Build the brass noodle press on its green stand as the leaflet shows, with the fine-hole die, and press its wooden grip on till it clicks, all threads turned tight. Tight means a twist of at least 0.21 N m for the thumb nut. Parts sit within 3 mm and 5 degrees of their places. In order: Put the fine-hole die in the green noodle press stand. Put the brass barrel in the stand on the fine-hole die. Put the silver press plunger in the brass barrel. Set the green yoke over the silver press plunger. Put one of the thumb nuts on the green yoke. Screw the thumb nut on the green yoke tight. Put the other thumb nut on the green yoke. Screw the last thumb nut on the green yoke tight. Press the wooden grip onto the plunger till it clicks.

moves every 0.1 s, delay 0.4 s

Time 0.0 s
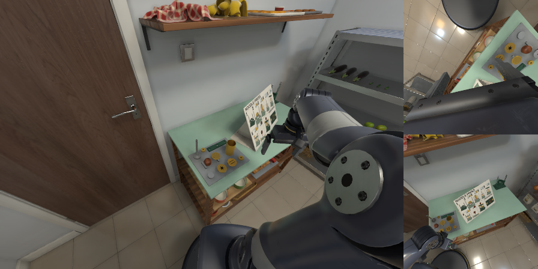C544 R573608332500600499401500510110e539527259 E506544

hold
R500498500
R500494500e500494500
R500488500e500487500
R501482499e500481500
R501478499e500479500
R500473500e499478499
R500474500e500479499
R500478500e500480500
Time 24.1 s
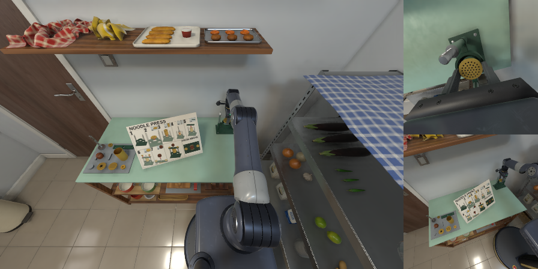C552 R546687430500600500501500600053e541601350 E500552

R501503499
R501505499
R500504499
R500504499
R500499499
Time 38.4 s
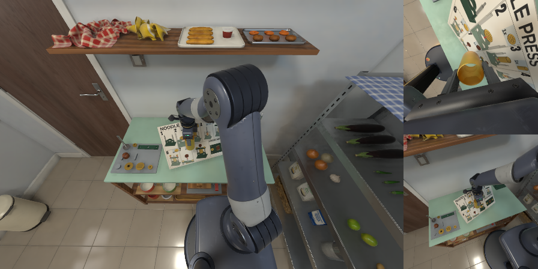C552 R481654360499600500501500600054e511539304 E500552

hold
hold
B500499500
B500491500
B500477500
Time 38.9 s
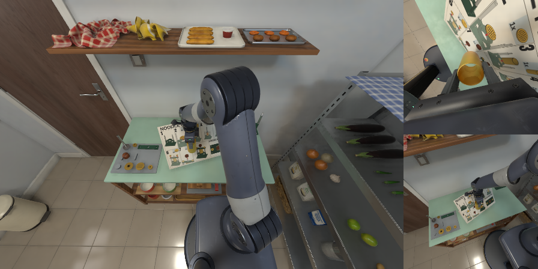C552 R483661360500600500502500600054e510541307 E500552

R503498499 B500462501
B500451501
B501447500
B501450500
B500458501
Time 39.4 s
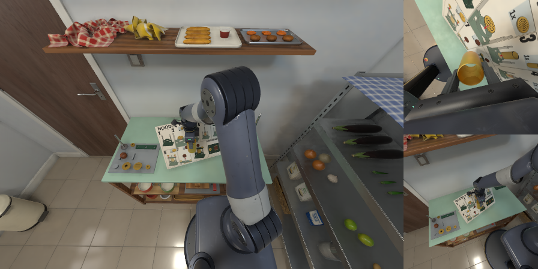C552 R483661360500600500502500600054e509541307 E500552

B500473500
B500488500
hold
hold
hold
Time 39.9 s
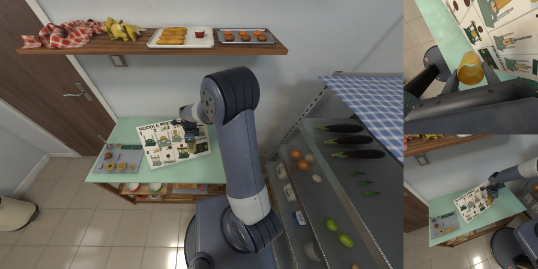C552 R482661360499600500502500600054e508542307 E500552

hold
R511499506
R521501513
R532502520
R539503525
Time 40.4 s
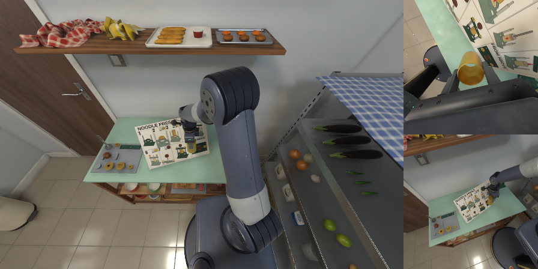C552 R482661360500600500502500600054e510541307 E500552

R544503529
R545503529
R545503529
R544503529
R545503529
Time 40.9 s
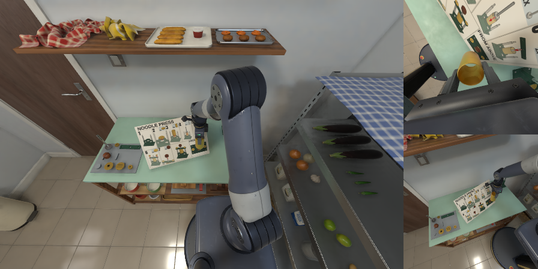C552 R497663369499600500502500600054e516543312 E500552

R545503529
R545503529
R545503528
R544503529
R543503529
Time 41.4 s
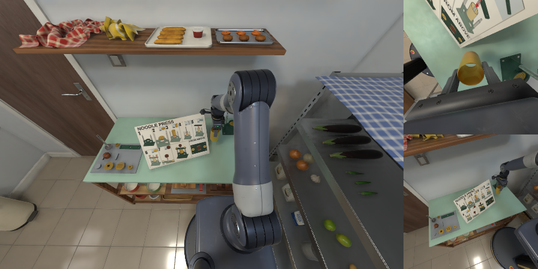C552 R521665385499600499502501600054e527549322 E500552

R544503529
R542503530
R534502536
R525501542
R513500541
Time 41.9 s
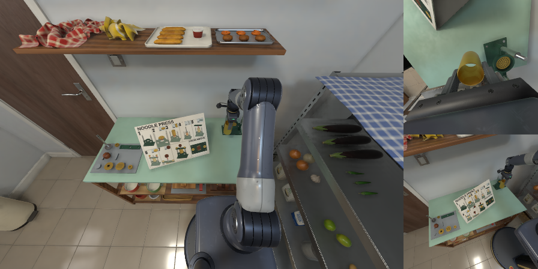C552 R545668401499600499502501600054e539559332 E500552

R505499537
R500501525
R499504514
R500505506
R500504502
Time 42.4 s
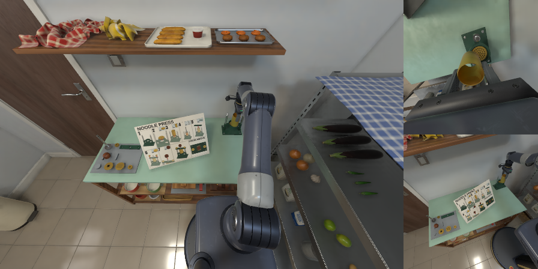C552 R559670422499600499502501600054e547579343 E500552

R500501500501500500500
hold
hold
hold
hold
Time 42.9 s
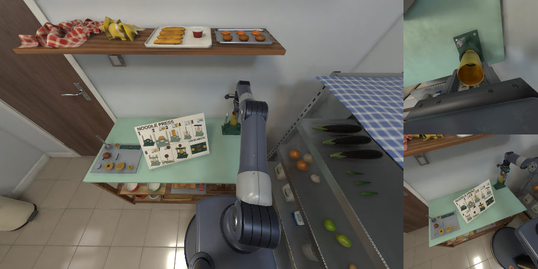C552 R559673428500600500502500600054e547591347 E500552

hold
R500498498
R499498498
hold
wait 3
R500500498
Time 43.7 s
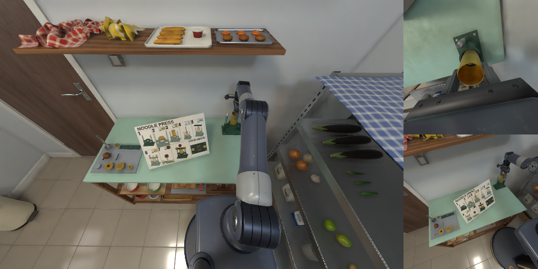C552 R558673428500600500502500600054e547590347 E500552

R501501498
R501501498
R501501498
R500502498
R500503499
R500503499
R500503499
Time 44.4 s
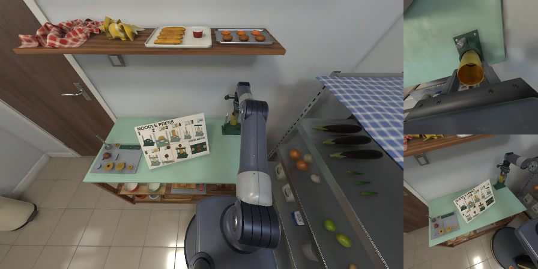C552 R559674427500600500502500600054e547590347 E500552

R500503499
R500503499
R500502499
R500502499
R500503499
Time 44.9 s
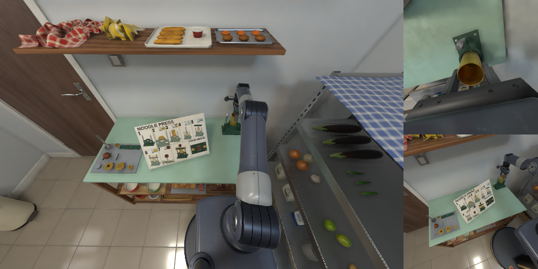C552 R558676427500600500502500600054e547591347 E500552

R500498499
hold
hold
hold
hold
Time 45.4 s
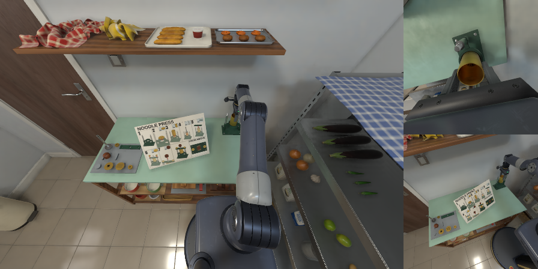C552 R558678427500600500502500600054e547592348 E500552

hold
R500499499500500500513
hold
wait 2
R500498499
R500488499
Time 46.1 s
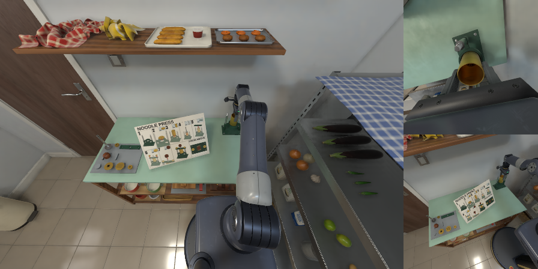C552 R558677427500600500502500600059e547592347 E500552

R499477498
R493466498
R483462498500500500460
R468467497500500500460
R457477495500500500462
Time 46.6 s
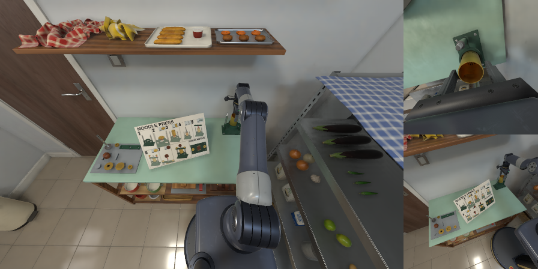C552 R558674427500600500502500600067e547591347 E500552

R451481495
R452482495
R450483495
R450482495
R450482495
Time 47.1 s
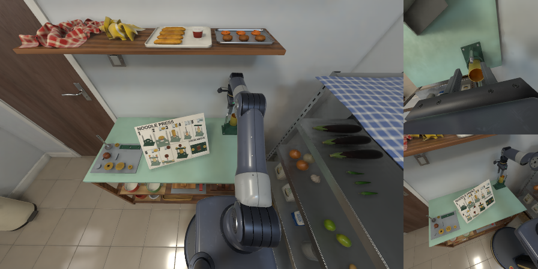C552 R543658426500600500502500600042e540580344 E500552

R451482495
R451482496
R453483496
R459485495
R466488496
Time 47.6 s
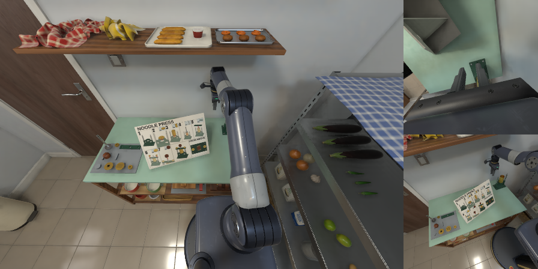C552 R516649424500600500502500600026e527575341 E500552

R477495497
R486501498
R494504498
R499504499
R501502499
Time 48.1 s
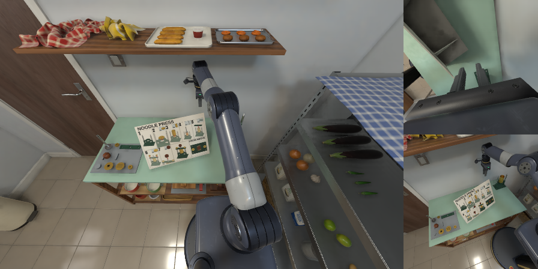C552 R494642423500600500502500600026e515577341 E500552

hold
hold
hold
hold
R502499499
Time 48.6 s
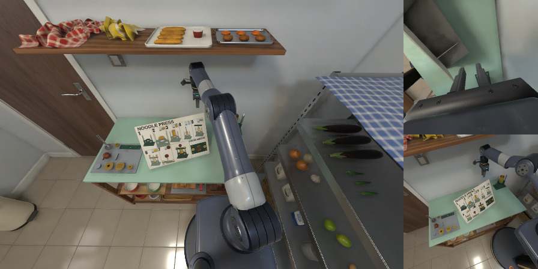C552 R491644423500600500502500600026e513579341 E500552

hold
R502499499
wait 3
B500502500
B500509500
B500519500
B499530500
B499538500
